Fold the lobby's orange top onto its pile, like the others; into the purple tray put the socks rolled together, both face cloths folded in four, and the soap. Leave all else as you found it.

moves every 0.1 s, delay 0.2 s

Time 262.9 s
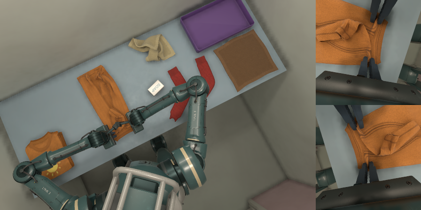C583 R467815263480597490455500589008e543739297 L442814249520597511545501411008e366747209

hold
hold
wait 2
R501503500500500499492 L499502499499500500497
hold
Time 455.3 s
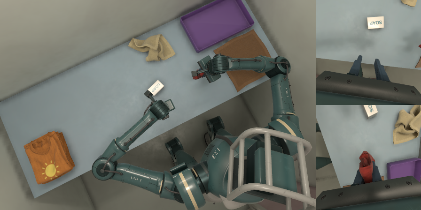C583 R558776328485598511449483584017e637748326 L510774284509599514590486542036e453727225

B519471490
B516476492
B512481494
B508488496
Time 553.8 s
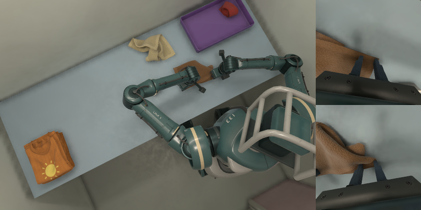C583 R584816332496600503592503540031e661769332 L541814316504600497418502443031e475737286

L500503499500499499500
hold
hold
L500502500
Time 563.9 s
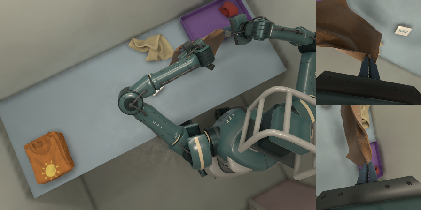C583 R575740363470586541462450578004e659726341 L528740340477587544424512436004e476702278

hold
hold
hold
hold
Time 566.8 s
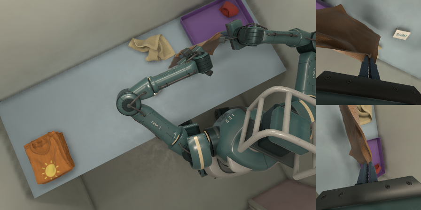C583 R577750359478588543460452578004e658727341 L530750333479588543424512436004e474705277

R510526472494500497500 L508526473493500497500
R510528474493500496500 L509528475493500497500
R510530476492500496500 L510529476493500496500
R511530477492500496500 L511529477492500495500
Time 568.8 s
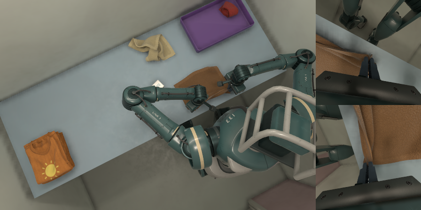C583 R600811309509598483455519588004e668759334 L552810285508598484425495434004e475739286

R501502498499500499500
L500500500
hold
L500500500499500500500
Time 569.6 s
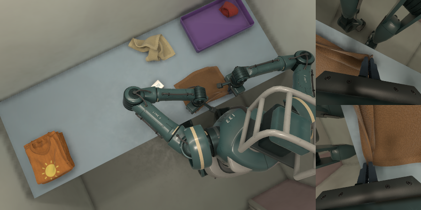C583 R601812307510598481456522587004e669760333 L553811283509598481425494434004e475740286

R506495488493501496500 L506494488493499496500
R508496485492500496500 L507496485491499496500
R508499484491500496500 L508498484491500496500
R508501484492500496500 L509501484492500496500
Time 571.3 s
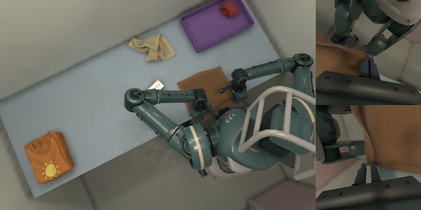C583 R608811294519589460460545580023e670763331 L560811270520589459424488436004e475746285

hold
hold
hold
hold
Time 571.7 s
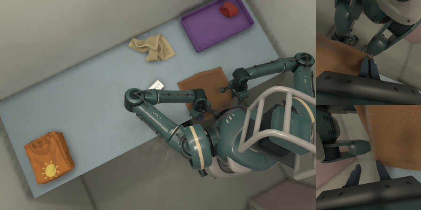C583 R608810295520590461459544580044e670763331 L560811270520589459424488436004e475746285

hold
hold
hold
hold
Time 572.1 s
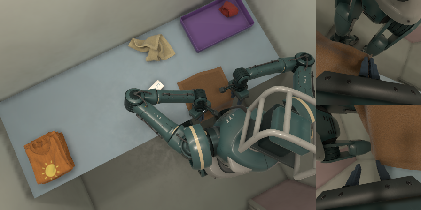C583 R608810295520590461459544580044e670763331 L560811270520589459424488436004e475746285

hold
hold
R499488505504502501500
R498477510507504502500
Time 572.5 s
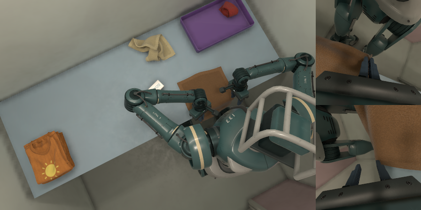C583 R608810295520590461459544580044e670763331 L559811270520589459424488436004e475746285

R496473514510507502500
R493476517511510502500
R490484517509513502500
R488493517507515501500
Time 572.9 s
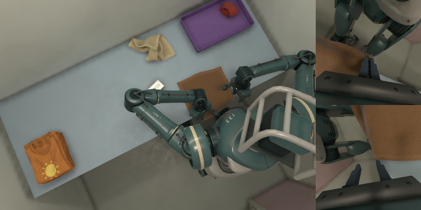C583 R606801300515594470465533588044e670756334 L560811270520589459424488436004e475746285

R486497517506516500500
R485497516506516500500
R484497515506515501500
R482498516507515501500
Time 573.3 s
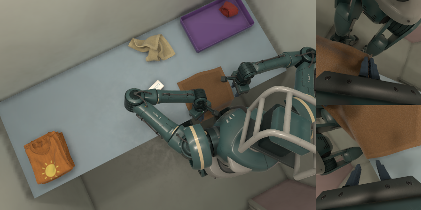C583 R601797307508597478486523596044e668754335 L560811270520589459424488436004e475746285

R482499515507516501500
R481499515506516501500e487495505
R481499515506515501500
R481499514506515501500
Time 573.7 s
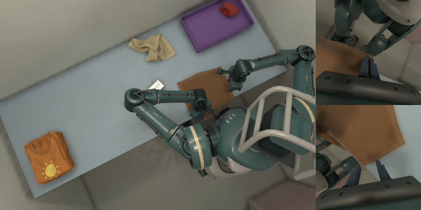C583 R594797314503599487509512599044e663753337 L559811270520589459424488436004e475746285

R482499513506516501500
R483499513506516501500
R483500512505516501500
R483501511503516501500
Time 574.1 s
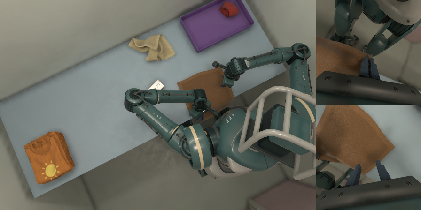C583 R586796320500600496532504595044e656752339 L560811270520589459424488436004e475746285

R483503509502516500500
R483505509501516501500
R483507508500517501500
R482508508500517501500
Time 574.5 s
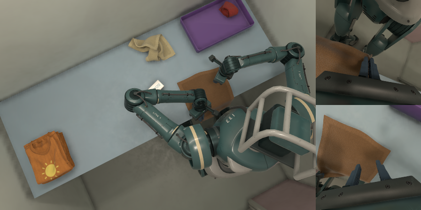C583 R578797325500600501553499585044e650753340 L560811270520589459424488436004e475746285

R482510507501517501500
R482512507501517501500
R482513506500517501500
R482514506500516501500
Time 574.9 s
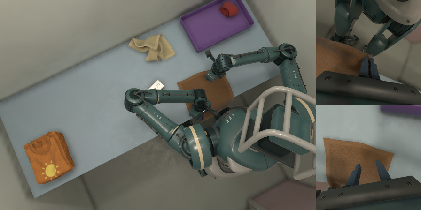C583 R571801328499600502573499568044e643756339 L559811270520589459424488436004e475746285

R483514505500515501500
R485512503501513501500
R488509503501511501500
R492507502500508500500
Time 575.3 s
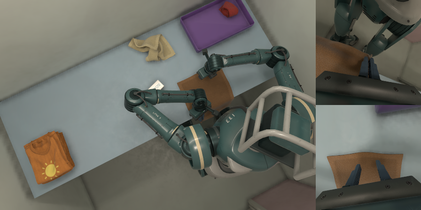C583 R563807331499600502587500549044e637760337 L559811270520589459424488436004e475746285

R496504501
hold
hold
hold
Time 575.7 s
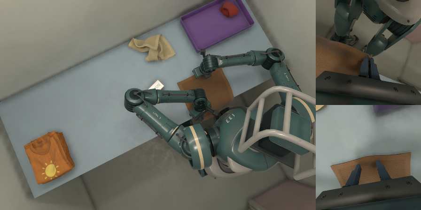C583 R560810332499600503592499540044e634761336 L560811270520589459424488436004e475746285

R500503500501501501500
R501507500
R502509500501501501500e504501500
R501509500502502501500
R501509500
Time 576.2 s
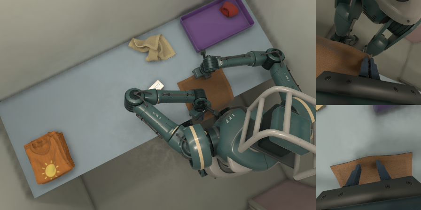C583 R560812332498600504592500539044e636762336 L560811270520589459424488436004e475746285

R501508499501501501500
R501505500
hold
hold
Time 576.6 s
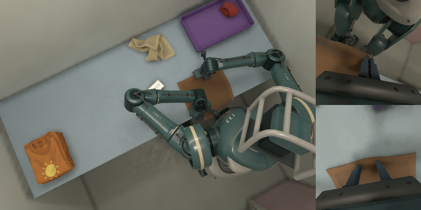C583 R561815332497600507593500537044e637763336 L559811270520589459424488436004e475746285

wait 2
R500501500
hold
R500502500
hold
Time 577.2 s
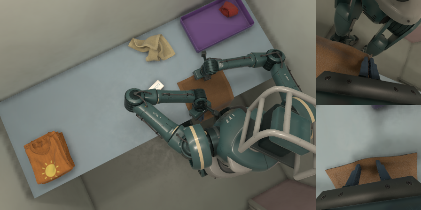C583 R561816332497600507593500537044e637763336 L559811270520589459424488436004e475746285

hold
R500501500
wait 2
L499496502501500500540
L497491504503500501500
L496486506505500502500
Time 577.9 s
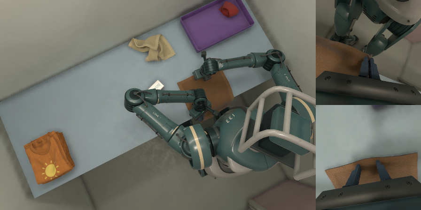C583 R561816332497600507593500537044e637763336 L559811270520589459424488436006e475746285

L495483507506500503500
L494483508506500503500
L495486508505499503500
L495489506504500503500
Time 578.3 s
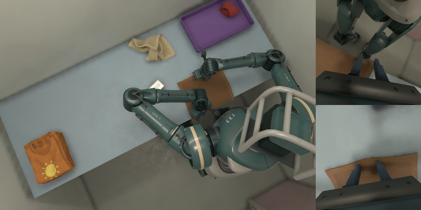C583 R561816332497600507593500537044e637763336 L558804273517593467424491435042e474740285

L497492505503500502500
hold
L499499501
hold
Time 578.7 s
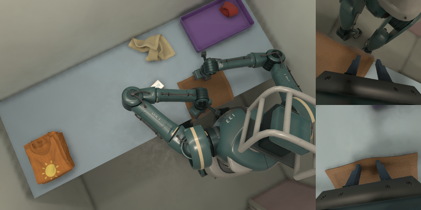C583 R561816332497600507593500537044e637763336 L556800275514595472425492434044e474737285

hold
hold
hold
hold
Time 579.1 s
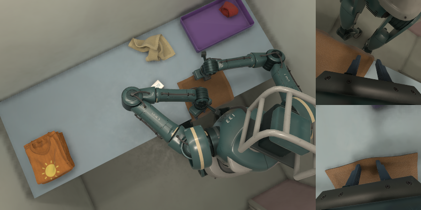C583 R561816332497600507593500537044e637763336 L556800275514595472425492434044e474737285

hold
hold
hold
hold
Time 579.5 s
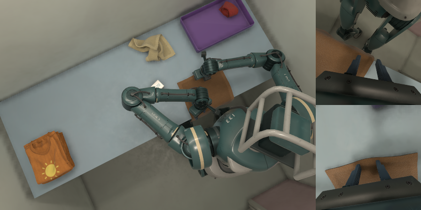C583 R561816332497600507593500537044e637763336 L556800275514595472425492434044e474737285

hold
R498501503
R496501507501499500500
R493501511
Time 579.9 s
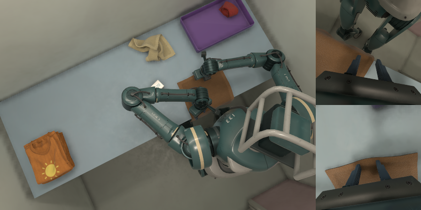C583 R561816332497600507593500537044e636763336 L556800275514595472425492434044e474737285

R490501514501498501500
R489500516502498501500
R490500516502498501500
R489500516502498501500
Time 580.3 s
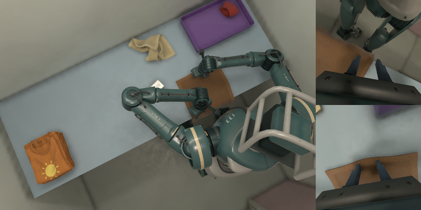C583 R558816337496600508592500539044e633762336 L556800275514595472425492434044e474737285

R489499516502498501500
R490499516502498501500
R490500516501498501500
R490500515501498501500
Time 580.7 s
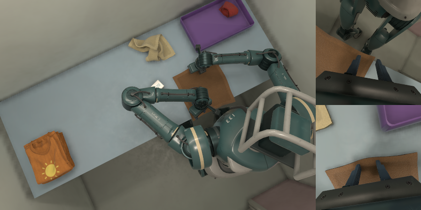C583 R553816344495599510591500542044e630761336 L556800275514595472425492434044e474737285

R491499513
R493499511502499501500
R495500508
R497501505501499500500
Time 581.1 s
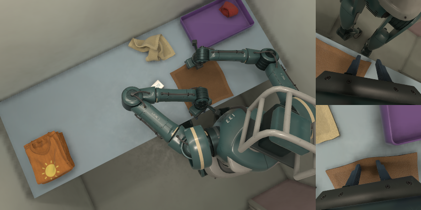C583 R549815350494599512590500544044e627759335 L556800275514595472425492434044e474737285

hold
hold
L505501507503502501500
L510503515506505501500e515495517
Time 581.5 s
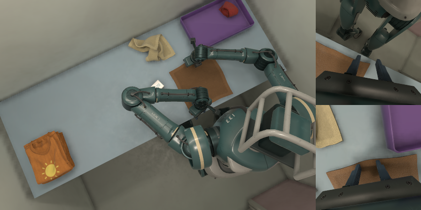C583 R548815352494599513589500545044e626759335 L556800275514595472425492434044e474737285

R500500500 L516505522508507502500
L519507526510509503500
L521510528511510503500
L522512527511509503500
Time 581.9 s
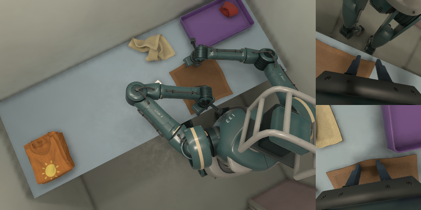C583 R548815352494599513589500545044e626759335 L561802282510597480420496440044e483736295

L521515524510508504500
L518516520509507504500
L514515515507506503500
L510512511505504502500
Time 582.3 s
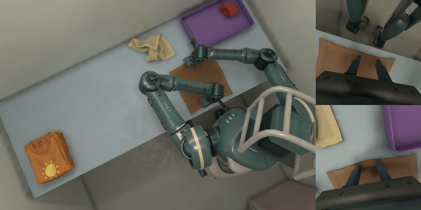C583 R548815352494599513589500545044e626759335 L570807293502600494413499451044e497737304

L505506506503502500500
L502502502
L500500500
hold
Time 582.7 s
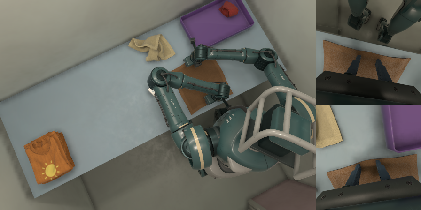C583 R548815352494599513589500545044e626759335 L574811297500600500410500455044e501738306

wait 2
L500503500
R500501500 L500506500500500501500
R500501499499500500500 L501507500
R500501499 L501506501
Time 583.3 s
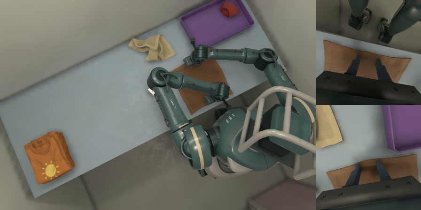C583 R548815352494599513589500545044e626759335 L574812297500600500411500455044e502739306

hold
R500501500
hold
hold
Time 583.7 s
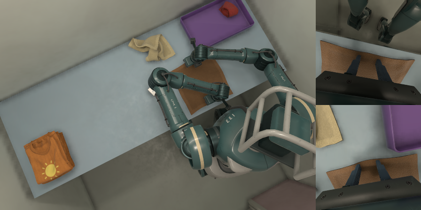C583 R548816351494599512589500545044e626759335 L574814297500600500411500455044e502740306

R500501500 L500501500
R500502500 L500502500
L500502500
R500503500 L500502500
L500503500
hold
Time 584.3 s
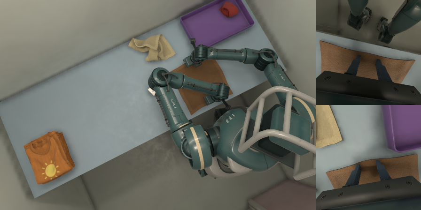C583 R548816351494599512589500545044e626760335 L574815297500600500411500455044e502740306

hold
hold
R500503500500500500497 L499502500500499500497
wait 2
R500503500500500500497
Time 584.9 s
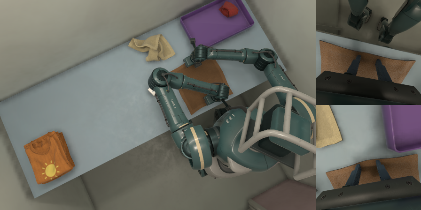C583 R548816351494599513589500545042e626760335 L574815297500600501411500455044e502741306

hold
R500503500499500500497 L500503500
L500503500500500501497
R500503500500500500497
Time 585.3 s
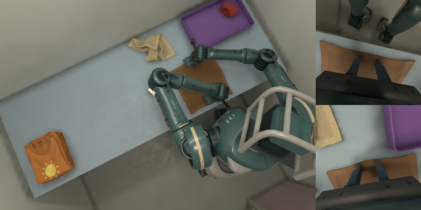C583 R548816351494599512589500545036e625760335 L574815297500600501411500455041e502741306

L499502500499500500497
R500503500500500500497
L499503500500500500497
R500503500500500500497
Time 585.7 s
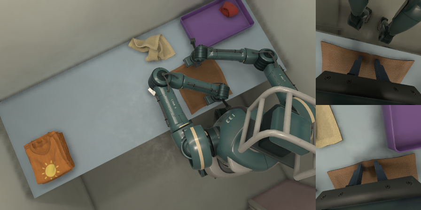C583 R548816351494599513589500545031e625760335 L574815297500600500411500455036e502741306

L499502500500500501497
R500503500499500500497
L500503500499500500497
R500504501500501500497
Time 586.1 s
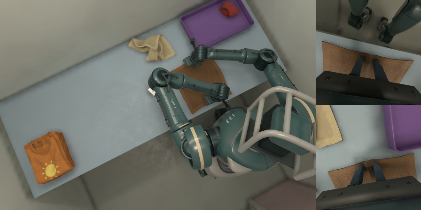C583 R548816351494599512589500545026e625760335 L574815297499600501411500455031e502741307

L499502500500500500497
R500503500500500500497
L499503500500500500497
R500503500500500500497
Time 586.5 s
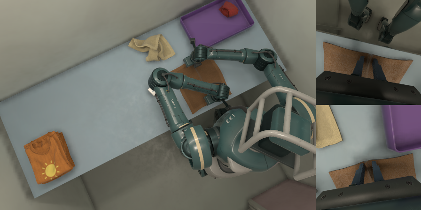C583 R548816351494599512589500545020e625760335 L574815297500600501411500455025e502741306

L499502499499500501497
R501504501500500500497
L500503500500500500497
R501503500500500500497
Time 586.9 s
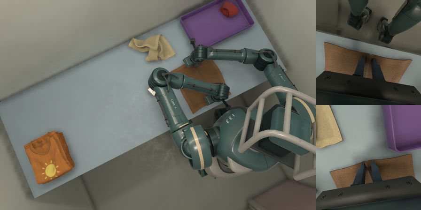C583 R548816351494599513589500545015e625760335 L574815297499600500411500455020e502741306

L499502500500500500497
R500503500499500500497
L499503500499500500497
R500504500500500500497
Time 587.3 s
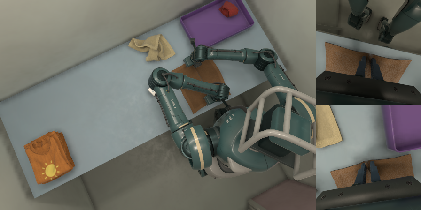C583 R548816351493599512589500545011e626760335 L574815297500600501411500455015e502741306

L500502500500500500497
hold
L499503500500500500497
R500503500500500499497
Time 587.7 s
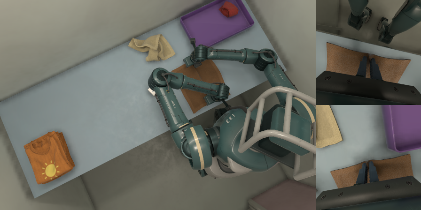C583 R548816351493599513589500545008e626760335 L574815297500600501411500455011e502741306

L500502500499500500497
R501503501
L500503500
hold
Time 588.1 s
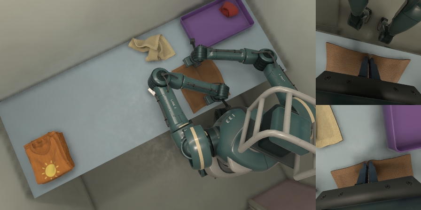C583 R548816351494599513589500545005e625760335 L574815297500600500411500455005e502741306

R501503501500500500507
R501504501 L500502500
hold
hold
R501503501 L500503500
hold
hold
L500502500
hold
R501504501
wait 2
R501497500500501500504 L500496500500500500504
R501490500 L500489499
R500481499 L500481499
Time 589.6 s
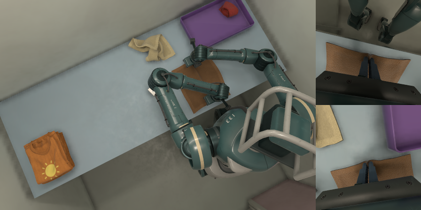C583 R548816351494599513589500545006e625760335 L574815297500600500411500455005e502740306

R498475498 L500475499
R497473498501500501500 L500474499500501501500
R497474498 L499474499
R496474498500500501500 L497474498
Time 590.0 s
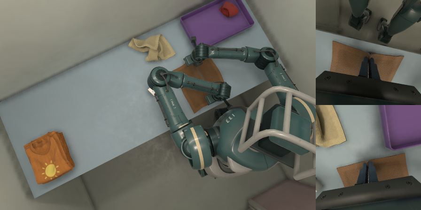C583 R548807351494599513590500544005e625756336 L574806297500600500411500455005e501735306

R493474496 L494474497499500501500
R490474495499500501500 L491474496499500502500
R489475495499500502500e491485501 L489474495499500502500
R489475495499500502500 L489475494499500502500
